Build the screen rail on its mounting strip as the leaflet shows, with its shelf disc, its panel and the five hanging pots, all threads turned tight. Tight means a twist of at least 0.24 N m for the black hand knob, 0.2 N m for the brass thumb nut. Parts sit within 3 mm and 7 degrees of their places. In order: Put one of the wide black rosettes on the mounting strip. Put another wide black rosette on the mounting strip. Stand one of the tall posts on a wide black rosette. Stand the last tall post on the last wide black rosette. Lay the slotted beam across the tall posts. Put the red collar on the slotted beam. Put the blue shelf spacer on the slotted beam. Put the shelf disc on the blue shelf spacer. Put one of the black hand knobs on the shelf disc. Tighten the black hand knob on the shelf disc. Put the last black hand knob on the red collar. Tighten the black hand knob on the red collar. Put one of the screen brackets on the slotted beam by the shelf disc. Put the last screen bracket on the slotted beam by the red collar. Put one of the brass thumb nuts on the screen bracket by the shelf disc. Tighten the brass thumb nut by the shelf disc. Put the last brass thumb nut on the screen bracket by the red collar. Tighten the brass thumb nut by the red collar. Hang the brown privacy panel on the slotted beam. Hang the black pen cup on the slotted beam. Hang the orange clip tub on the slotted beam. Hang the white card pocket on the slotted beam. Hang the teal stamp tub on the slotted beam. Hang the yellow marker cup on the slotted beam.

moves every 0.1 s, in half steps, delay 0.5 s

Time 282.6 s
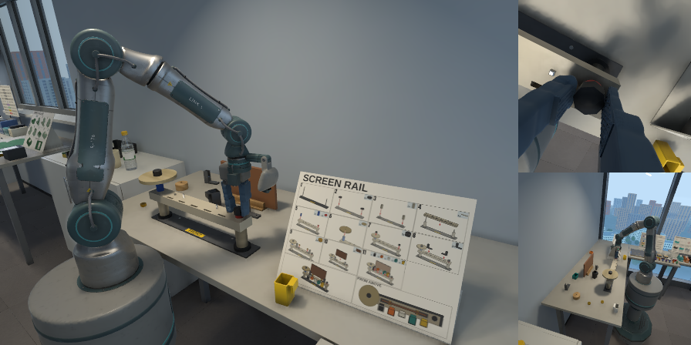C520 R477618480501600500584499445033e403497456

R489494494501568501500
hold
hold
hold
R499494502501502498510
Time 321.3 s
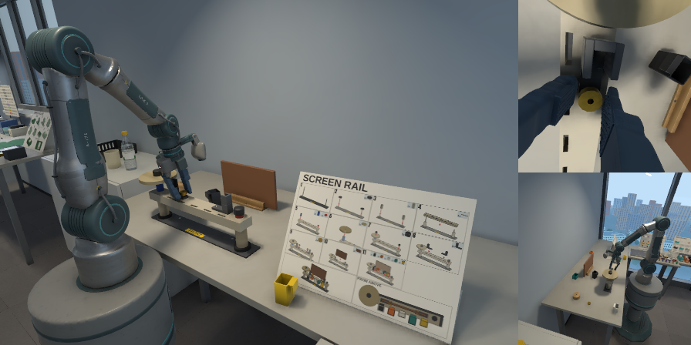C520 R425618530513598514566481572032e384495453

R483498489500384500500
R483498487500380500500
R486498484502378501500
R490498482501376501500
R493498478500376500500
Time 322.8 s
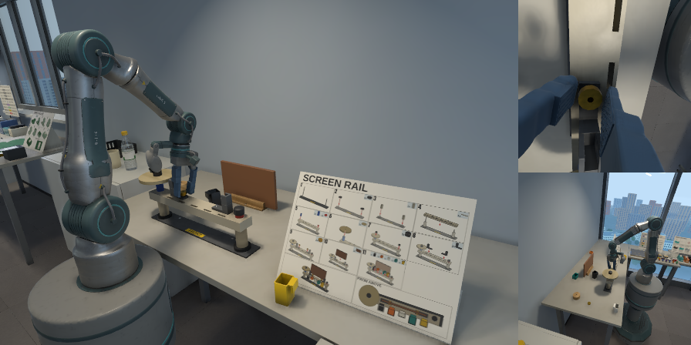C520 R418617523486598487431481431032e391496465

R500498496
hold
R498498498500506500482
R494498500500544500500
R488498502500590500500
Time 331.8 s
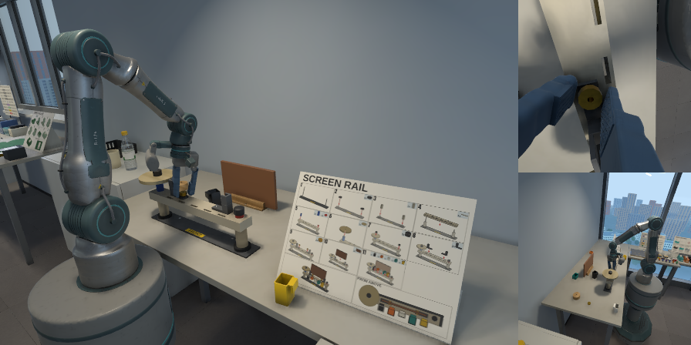C520 R418618524483598491415481451033e391496464

hold
R498498496500500500500
R498498496500502500481
R494500498500536500500
R488500502500582498500
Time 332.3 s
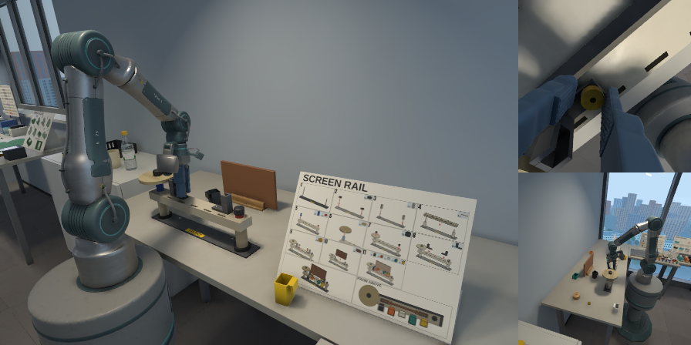C520 R422618522500598480500480402033e390497466

R486498504500614500500
R485498505500624500500
R488498507500624500500
R490498509500624500500
R492498511500624500500
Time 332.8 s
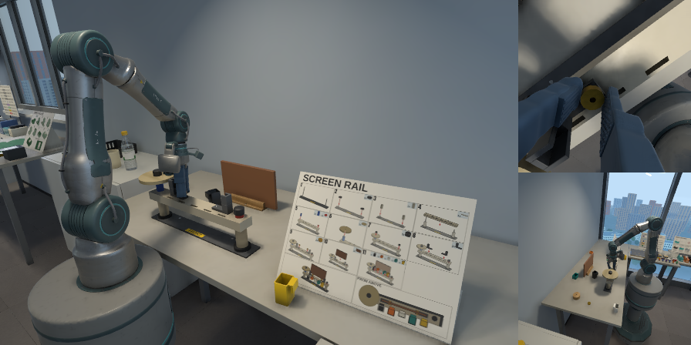C520 R421618523497598481485481403025e390497467

R495498513500622500500
R498498512500622500500
R502498512500624500500
R505498511500624500500
R507498510500622500500
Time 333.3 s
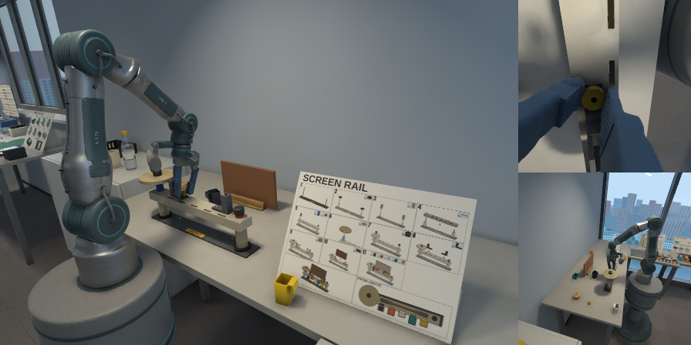C520 R418618525483598492411481459025e391496465

R509498508500620500500
R511498506500616500500
R510498502502610501500
R511498498502606500500
R510498496502604500500
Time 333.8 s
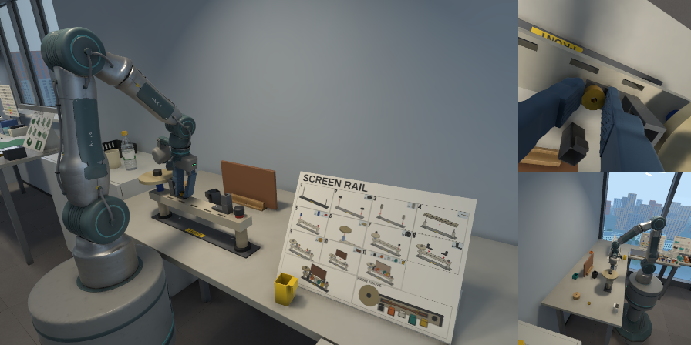C520 R419618529485598512423481561025e388495458

R509498495500604498500
R508498493499602498500
R509498491502604499500
R507498489503606500500
R505498494501568498510
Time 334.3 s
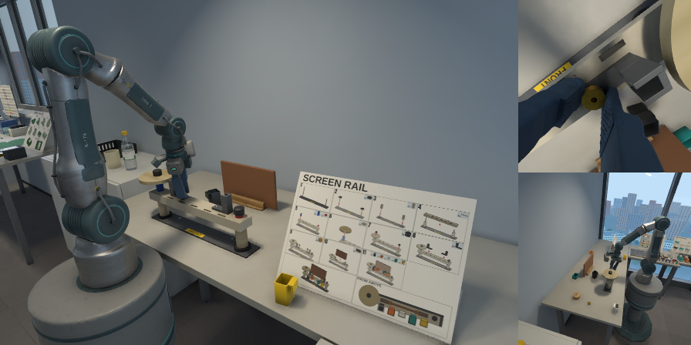C520 R422618530502598519511481598025e384495453

R500498504501488498508
R496498514501422498500
R493498510500398500500
R488498509502396501500
R487498506501396501500
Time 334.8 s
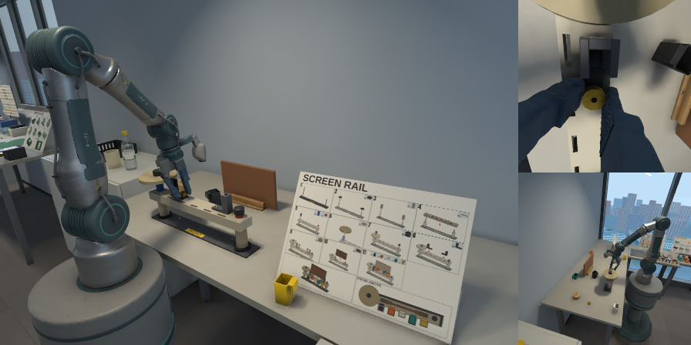C520 R425618528516598510585481550025e384495454

R484498505502396499500
R483498500502396499500
R481498497500392500500
R482498492500388500500
R483498491500382502500
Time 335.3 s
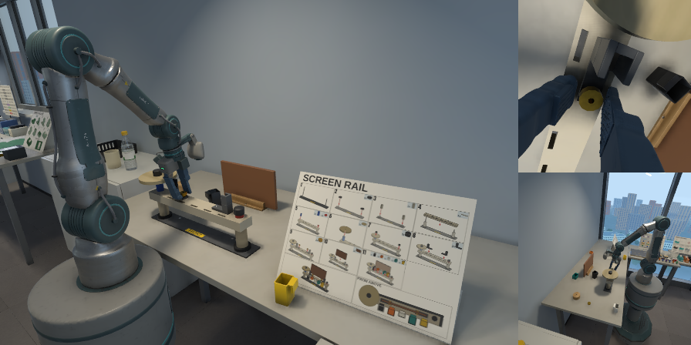C520 R424618530510598516549481585033e384495453

R485496485499378502500
R487498484500376500500
R491498481500376500500
R495498480500378500500
R500498479500378500500
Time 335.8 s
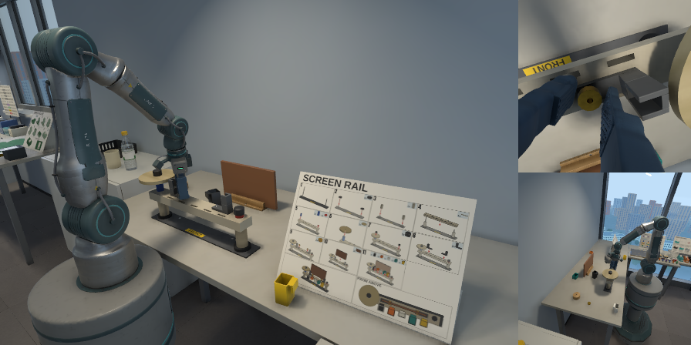C520 R420618530493598518459481589033e386495455

R502498480500378502500
R507498481500376502500
R511498483500376500500
R513498487498378499500
R516498490499378499500
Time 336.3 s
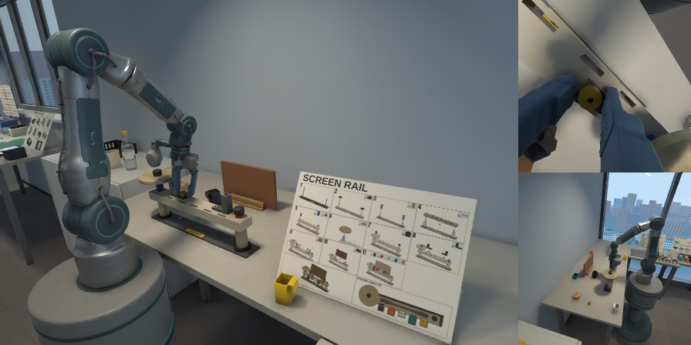C520 R417618527481598501402481505033e390496462

R515498498500400500481
R503498501500484500500
R490498504500572500500
R485500505500616500500
R485500506500624500500
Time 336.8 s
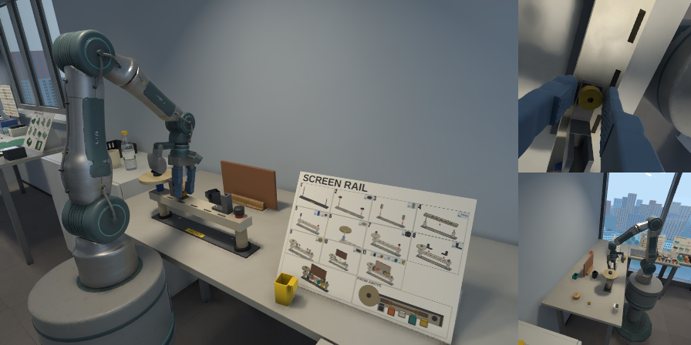C520 R419618522490598483451481415033e391497466

R487500509500624500500
R490500510500624500500
R493500512500624500500
R496500513500624500500
R501500514500624500500
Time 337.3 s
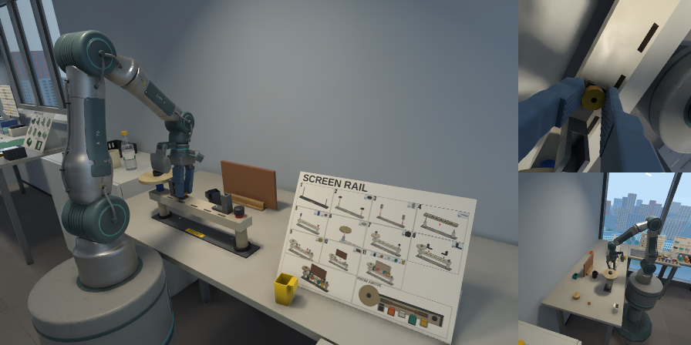C520 R420618523489598483448480417025e391497467

R503500512500624500500
R506500511500624500500
R508500509500622500500
R510500507500620500500
R511500505500616500500
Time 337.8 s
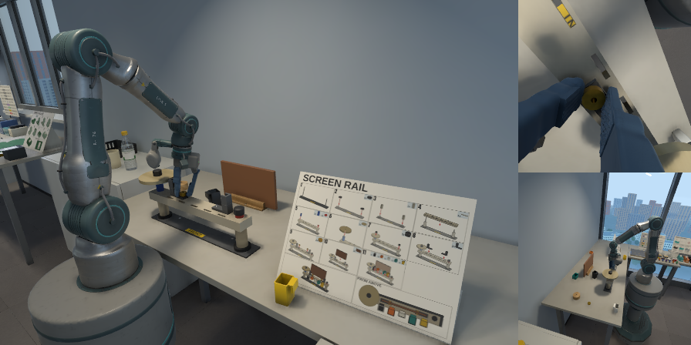C520 R418618527481598502402481509025e390496462

R510500502500610500500
R510500500500604500500
R510498496500602500500
R509498494502604500500
R510498492502604499500
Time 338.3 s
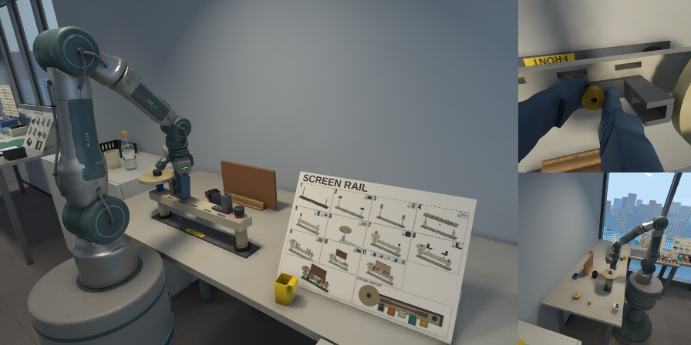C520 R421618530495598519472481594025e385495454

R508498490502604499500
R506498489501600499510
R502498497501540498508
R498498508501460498500
R495498511500408500500
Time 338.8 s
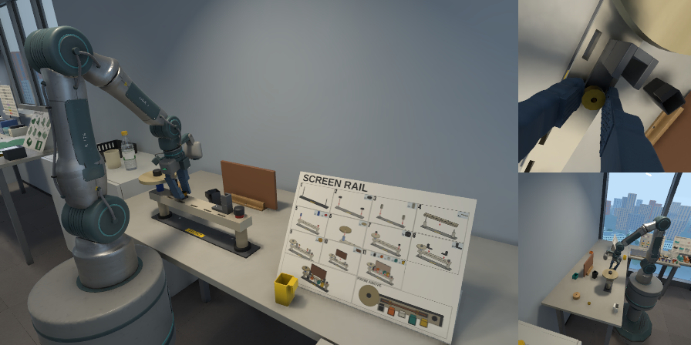C520 R424618529510598516551481584025e384495452

R492498509500396500500
R488498508500398500500
R484498505503398500500
R483498502501398502500
R485498499500396500500
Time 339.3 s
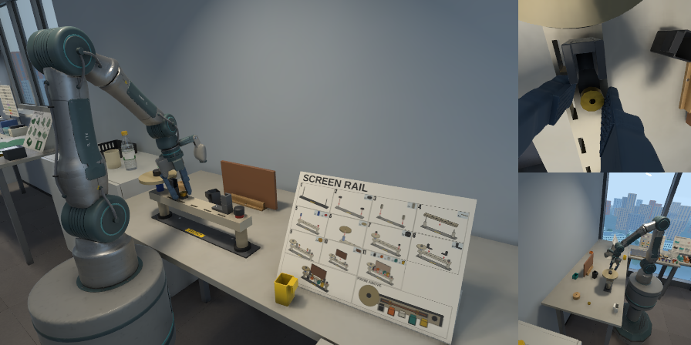C520 R425618529516598512578480560033e384495454

R484498498500392500500
R482498493500388500500
R482498489500384500500
R485498486502380501500
R488498483500378503500
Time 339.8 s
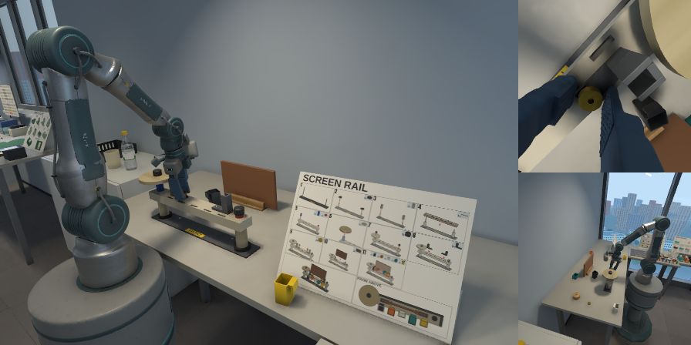C520 R422618531502598519509481598033e384495453

R495498481498378501500
R499498480500378500500
R500498484500404500500
R500498490500450500500
hold
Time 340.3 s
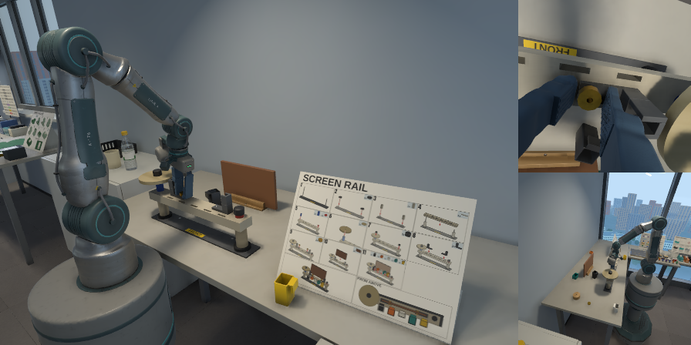C520 R418618529486598512422481560033e388495458

hold
R500498498
hold
R500498500500508500481
R499498504500544500500
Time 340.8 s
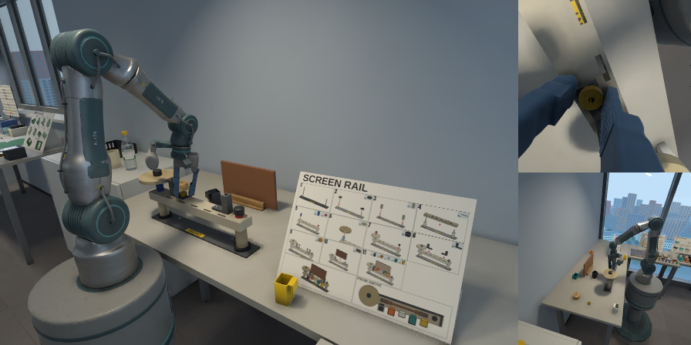C520 R418618525481598496404481479033e391496464

R501498508500584500500
R499498510500608500500
R501498510500612500500
R503496510500612500500
R507498508501612502500
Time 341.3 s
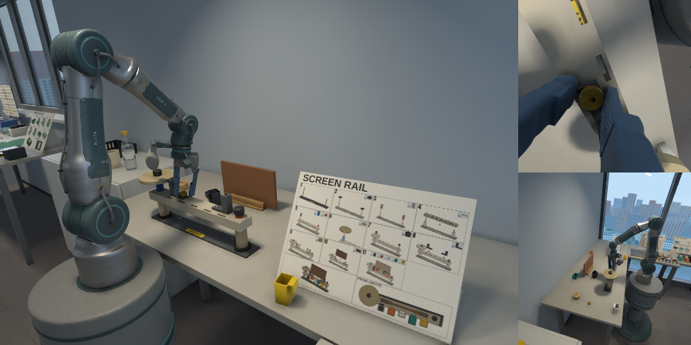C520 R418618526481598498402481490025e391496463

R509498508501614502500
R511500506502614501500
R512500504502612501500
R512500501502608499500
R512500499502606498500
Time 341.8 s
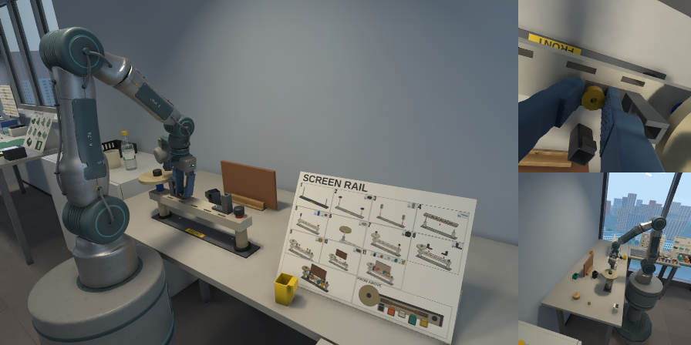C520 R419618529487598513429482568025e388495458

R512500495502604500500
R510500493502602499500
R509502491502604499500
R505502494500582497500
R504502496500542497500
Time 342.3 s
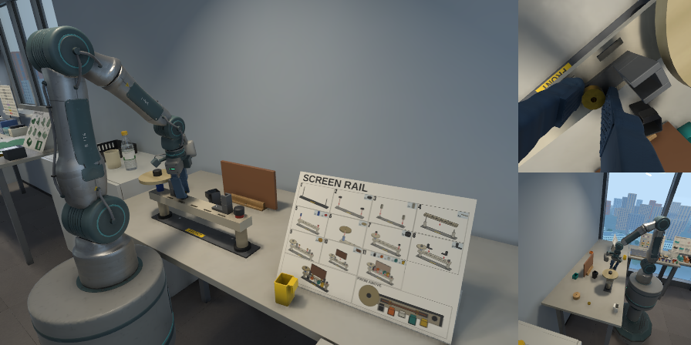C520 R422618530504598518516481597025e384495453

R501502498500514500500
hold
hold
hold
R502502497501530498500
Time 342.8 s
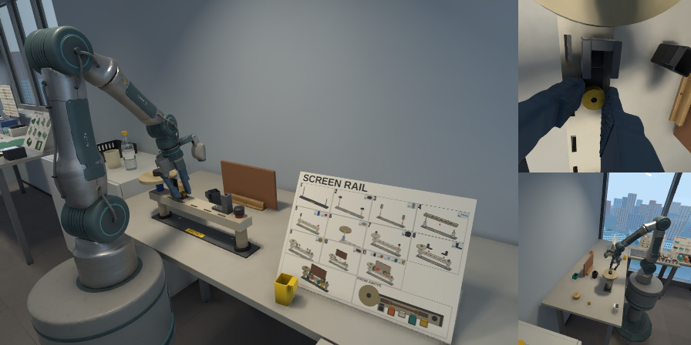C520 R425618528516598511580480557024e384495453

R504502493501554498500
R503502495500546500500
hold
hold
hold
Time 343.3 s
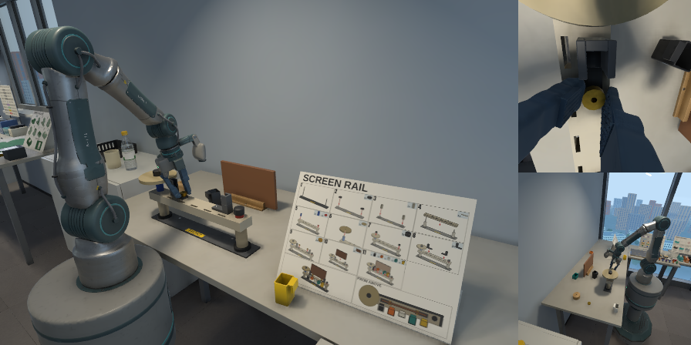C520 R425618528516598510582481553024e384495453

R501502498501500498510
hold
hold
hold
R501496498
R501494498
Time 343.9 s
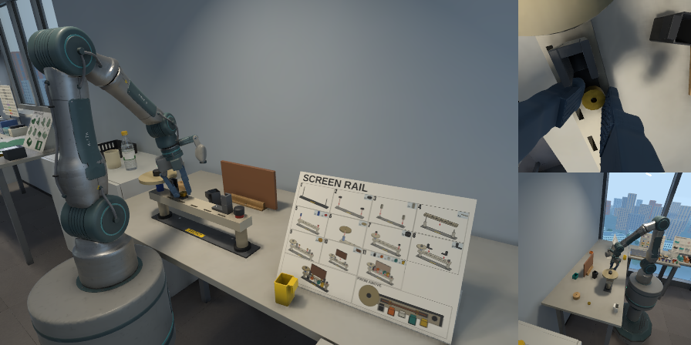C520 R425617528518598506593481532024e384495455

R501482498
R500464500
R496438501500496500500
R485412500498490501500
R461406498496474501503
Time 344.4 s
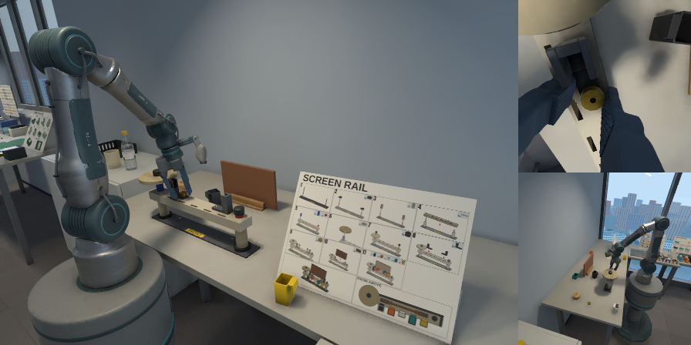C520 R425618528519598506593480531035e384495455

R430420502491452501500
R401446506486430503500
R381468512482412504500
R372482522482402504500
R373488531483398506500
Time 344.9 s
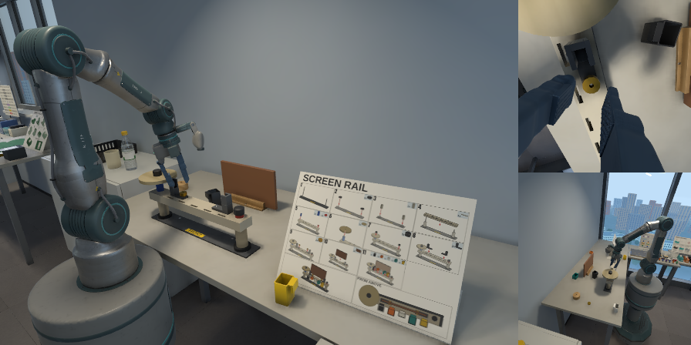C520 R424603528518598506591481536035e381495448

R382492544486396507500
R395498559489396509500
R408506576490396508500
R423514592490396508500
R438518608492398509500
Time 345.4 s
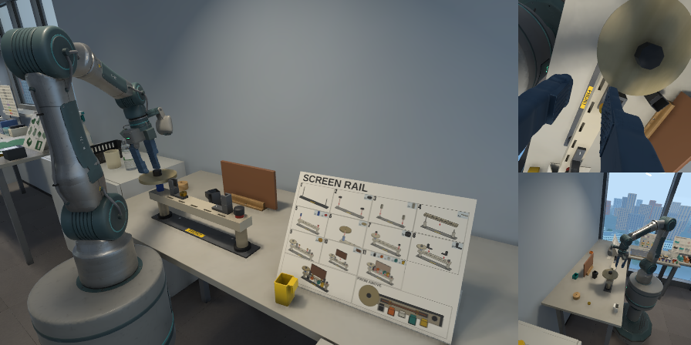C520 R396593532514599504546490588038e381495439

R453520619496400511500
R465526623498406511500
R476536624501416508500
R484556614501426507500
R490580601502436506500
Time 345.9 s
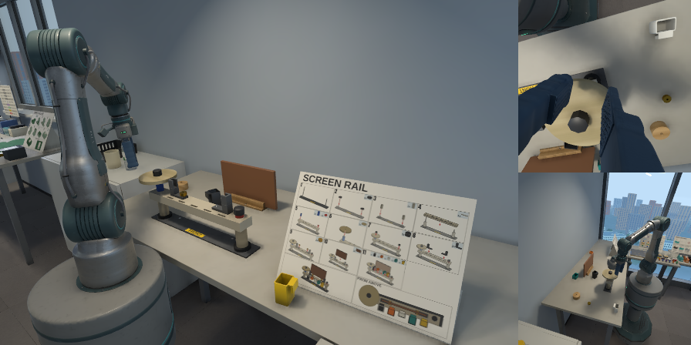C520 R372594553505600501449501586038e380496464

R496598590503444505500
R498606585504450505500
R498606579503454505500
R498602569505460505500
R500584550504470504500
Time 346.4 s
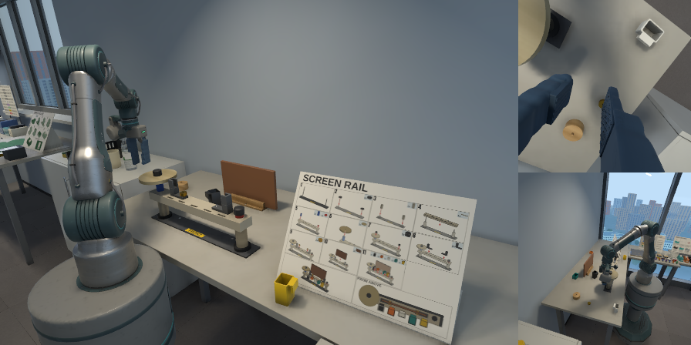C520 R366606583497600500405498532038e377506495

R500558528504482502500
R501532512502492500500
hold
hold
hold
